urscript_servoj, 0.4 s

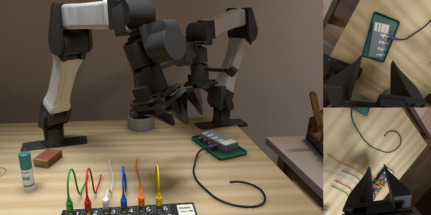R joints 29 31 58 77 77 80, 415 -10 171, 10 32 -94, 75 60 28, 34. L joints 64 -28 130 76 100 -103, 199 182 113, 18 5 -98, 23 -97 -1, 75. Camera 977 -227 385, -91 29 -30, 30 95 0
servoj([0.5055, 0.5467, 1.0063, 1.3363, 1.3385, 1.4006]) # right
rq_move(141) # right
servoj([1.1135, -0.4837, 2.2635, 1.3252, 1.7521, -1.7996]) # left
rq_move(2) # left

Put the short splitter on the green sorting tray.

halt
